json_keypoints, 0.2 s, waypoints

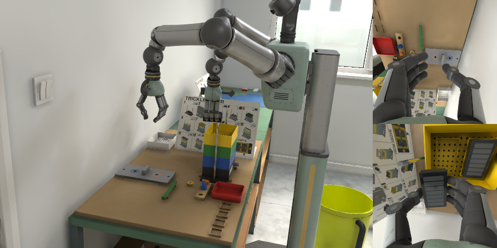R 348 55 274, 0 -16 -99, -10 98 -16, 45, tips 0 -32 145, 23 30 146, 0 30 147, -23 30 146. L 522 376 332, 1 0 -100, 100 1 1, 30, tips 0 25 145, 23 -23 147, 0 -23 147, -23 -23 146. Base. Camera 1 1704 739, 26 -92 -29, -96 -29 4
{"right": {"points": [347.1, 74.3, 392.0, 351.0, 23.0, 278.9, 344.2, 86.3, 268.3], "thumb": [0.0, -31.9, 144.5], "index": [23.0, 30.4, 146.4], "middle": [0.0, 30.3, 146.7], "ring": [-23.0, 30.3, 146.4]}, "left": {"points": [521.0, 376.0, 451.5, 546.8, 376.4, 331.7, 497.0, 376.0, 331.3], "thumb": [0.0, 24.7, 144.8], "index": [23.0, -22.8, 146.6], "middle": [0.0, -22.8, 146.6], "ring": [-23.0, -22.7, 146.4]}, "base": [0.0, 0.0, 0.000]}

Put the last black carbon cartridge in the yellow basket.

{"right": {"points": [304.3, 92.3, 382.6, 305.3, 47.3, 268.6, 303.9, 96.0, 260.1], "thumb": [0.0, -13.4, 139.6], "index": [23.0, 19.6, 144.4], "middle": [0.0, 20.3, 144.7], "ring": [-23.0, 19.8, 144.3]}, "left": {"points": [520.3, 376.1, 451.5, 546.1, 376.6, 331.6, 496.1, 376.3, 331.3], "thumb": [0.0, 24.0, 144.3], "index": [23.0, -22.5, 146.7], "middle": [0.0, -23.4, 146.7], "ring": [-23.0, -22.5, 146.6]}, "base": [0.1, 0.0, 0.000]}
